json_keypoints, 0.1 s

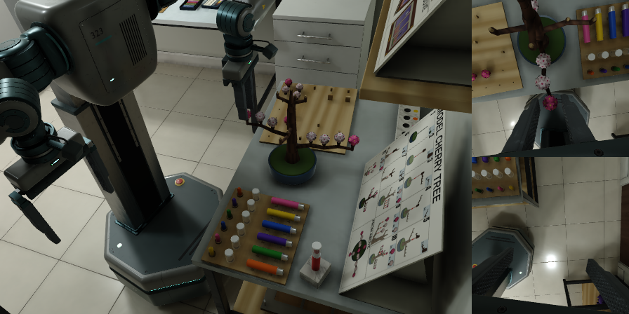R 383 -400 288, 0 0 -100, 0 -100 0, 128. L 449 89 211, 0 -1 -100, 22 -98 1, 38. Camera 950 -577 868, -46 54 -71, 82 55 -11
{"right": {"points": [382.9, -399.5, 407.5, 382.6, -325.5, 287.5, 382.6, -473.5, 287.5]}, "left": {"points": [448.5, 89.6, 331.4, 455.1, 60.5, 211.7, 442.6, 116.9, 211.2]}}

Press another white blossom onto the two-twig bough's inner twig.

{"right": {"points": [382.3, -399.5, 407.6, 382.3, -325.6, 287.6, 382.2, -473.6, 287.7]}, "left": {"points": [448.1, 96.9, 351.7, 455.1, 68.0, 231.9, 441.6, 124.2, 231.5]}}
